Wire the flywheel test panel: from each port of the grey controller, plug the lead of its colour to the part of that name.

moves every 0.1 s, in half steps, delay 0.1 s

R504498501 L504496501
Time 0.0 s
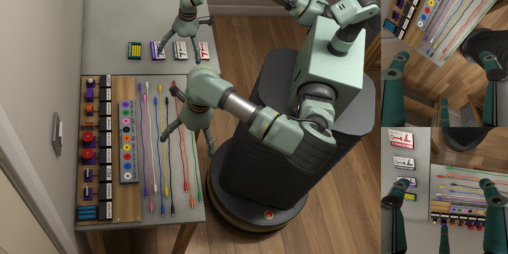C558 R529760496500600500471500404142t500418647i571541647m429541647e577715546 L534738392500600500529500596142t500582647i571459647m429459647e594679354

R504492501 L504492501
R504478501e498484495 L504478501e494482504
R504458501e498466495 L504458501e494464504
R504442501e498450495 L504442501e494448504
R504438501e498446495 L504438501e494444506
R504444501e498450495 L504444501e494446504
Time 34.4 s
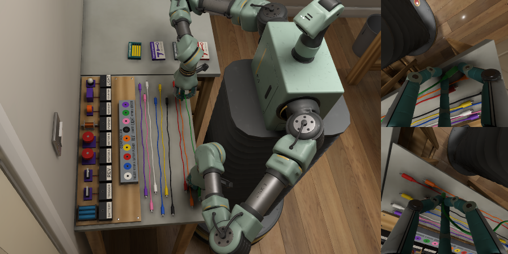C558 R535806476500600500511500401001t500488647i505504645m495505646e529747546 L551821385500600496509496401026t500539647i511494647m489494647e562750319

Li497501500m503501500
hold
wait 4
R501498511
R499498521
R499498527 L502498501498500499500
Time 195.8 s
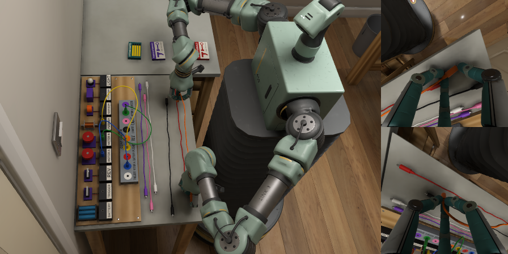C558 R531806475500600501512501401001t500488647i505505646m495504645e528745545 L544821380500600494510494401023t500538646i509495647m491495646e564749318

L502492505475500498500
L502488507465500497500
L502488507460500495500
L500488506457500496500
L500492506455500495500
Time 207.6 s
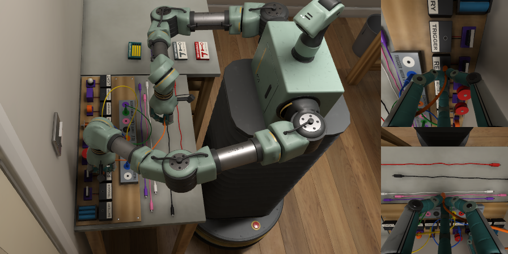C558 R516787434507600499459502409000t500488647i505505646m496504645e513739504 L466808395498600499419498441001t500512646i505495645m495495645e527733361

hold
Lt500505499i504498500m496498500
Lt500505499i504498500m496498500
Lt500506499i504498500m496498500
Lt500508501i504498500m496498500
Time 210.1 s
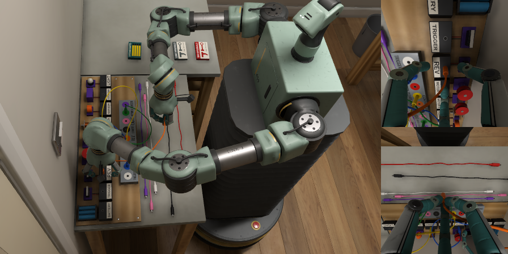C558 R516787434507600499459502409000t500488647i505505646m496504645e513739504 L466808394498600499419498441064t500538647i536480647m465479646e528733360

L501484498
L501484496
L501484496
L501484496
L501484498
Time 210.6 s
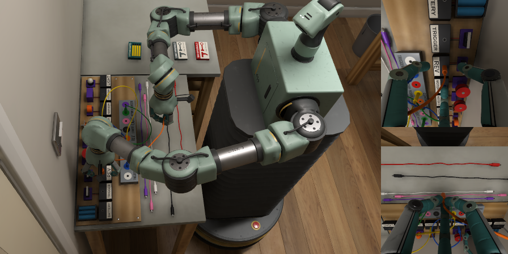C558 R516787434507600499459502409000t500488647i505505646m496504645e513739504 L466805394498600499419498441064t500538647i536480647m465479646e528731360

L501484498
L501484498
L503484499
L503484499
L503484499
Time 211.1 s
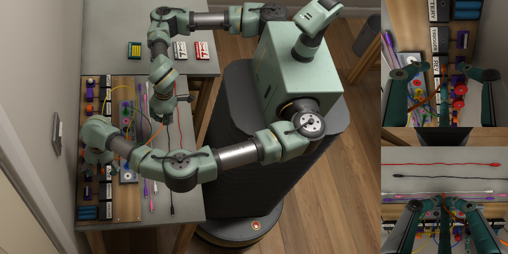C558 R516787434507600499459502409000t500488647i505505646m496504645e513739504 L465802393498600499419498441064t500538647i536480647m465479646e527729359

L501484496
L501484496503500499500
L501484496
L501484498
L501484498
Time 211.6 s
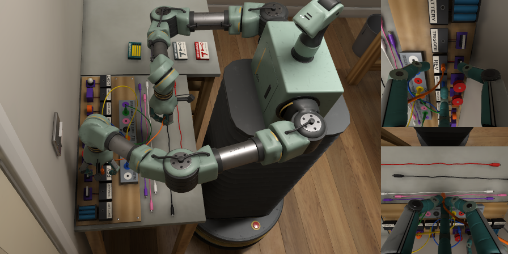C558 R516787434507600499459502409000t500488647i505505646m496504645e513739504 L465799392499600500419499441064t500538647i536480647m465479646e528727359

L501484498
L501484498
L501484496
L501484496
L503484497
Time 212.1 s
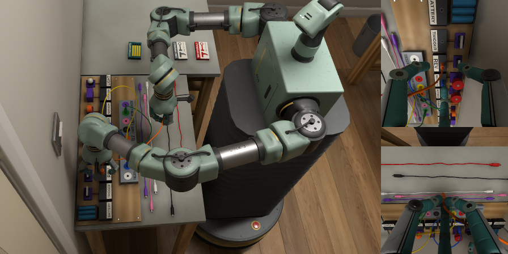C558 R516787434507600499459502409000t500488647i505505646m496504645e513739504 L465796391499600500419499441064t500538647i536480647m465479646e528725358

L503484499
L503486499
hold
hold
hold
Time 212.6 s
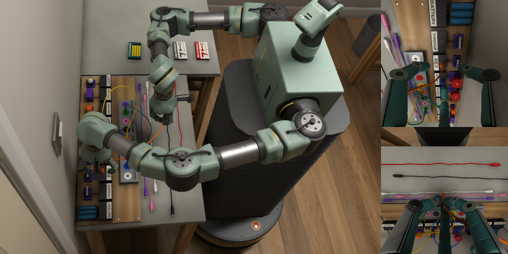C558 R516787434507600499459502409000t500488647i505505646m496504645e513739504 L464794391499600500419499441064t500538647i536480647m465479646e528724358

L502484501499500502500t500506500i502498500m497499500
L504468501499500504500t500511500i507496500m493496500
L504438501498500506500i506496500
L506412502499500510500
R497498501 L504388501498500512500
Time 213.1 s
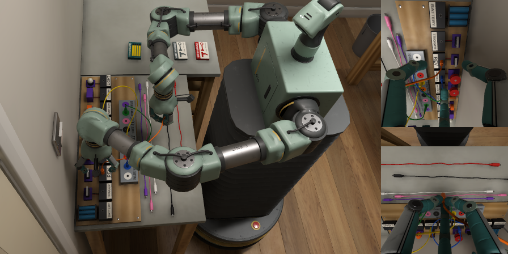C558 R516787434507600499459502409000t500488647i505505646m496504645e513739504 L464783391494600499419495441080t500548647i541476647m458476646e528719356

R487500500 L506376502499500515500
R465502497498500499500 L510376501499498515500
R444504491 L518386502500494513500
R420508487498500499500 L534410499500484506500
R403512486498500499500 L551436499502476501500
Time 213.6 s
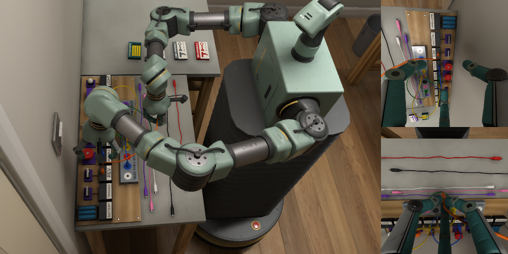C558 R507788433508600498459501409000t500488647i505505646m496504645e513738503 L467760391485599498422487438081t500549647i542476647m458476646e533704350

R397516486 L572464495503468492500
R403520488 L584482495504462489500
R421524490 L590494495503458486500
R439524494 L590498497503458484500
R461520497 L592498498503458486500
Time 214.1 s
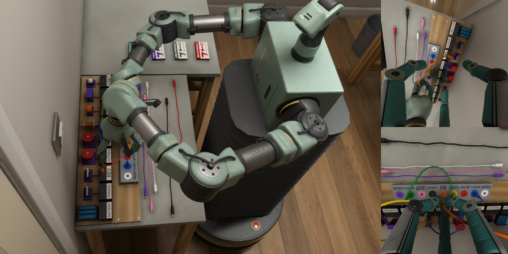C558 R485794430508600497459501409000t500488647i505505646m496504645e513737495 L486756389495600498445495417081t500549647i542476647m458476646e539700341

R477514499 L592502498502458488500
R491508501 L592514496501458492500
L592530496500458494500
L590552497499458497500
L587572498498460499500
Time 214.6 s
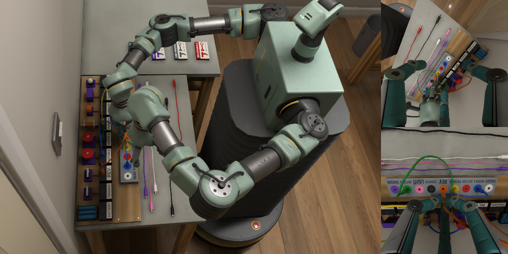C558 R483796430508600497459501409000t500488647i505505646m496504645e513738493 L504761388500600497471497404081t500549647i542476647m458476646e545705331

L584588497498462499500
L582596496498462499500
L579600497498464499500
L577600499498466499500
L566592499498470499500
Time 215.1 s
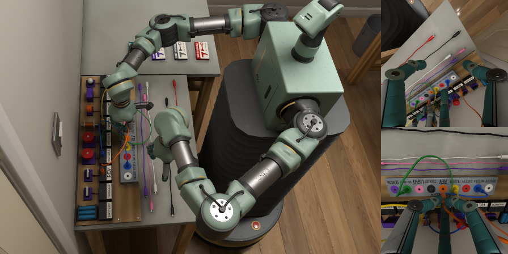C558 R483796429508600497459501409000t500488647i505505646m496504645e513738493 L522783387501600496499496400081t500549647i542476647m458476646e549721325

L551580500500476500500
L531558502500486500500
L516538501
L506518502
hold
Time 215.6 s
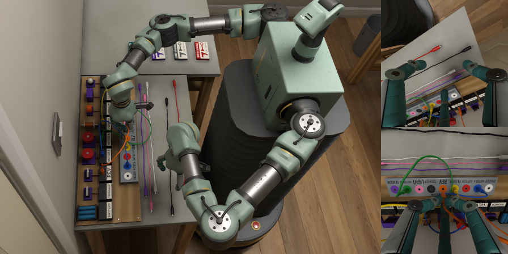C558 R483796429508600497459501409000t500488647i505505646m496504645e513738493 L529796386501600496510496401081t500549647i542476647m458476646e551731323

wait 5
R503496503
hold
L501498503
hold
hold
L501496503t500490500i494504500m506504500
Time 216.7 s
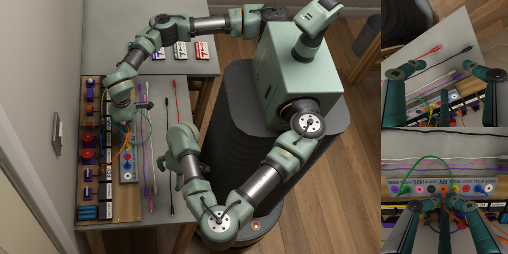C558 R483795430508600497459501409000t500488647i505505646m496504645e513738493 L528796386501600496510496401081t500549647i542476647m458476646e551731323

Li497502502m503502502
Lt500491500i497502502m503502502
Li497502502m503502502
Li496502501m504502501
Li495503501m505503501
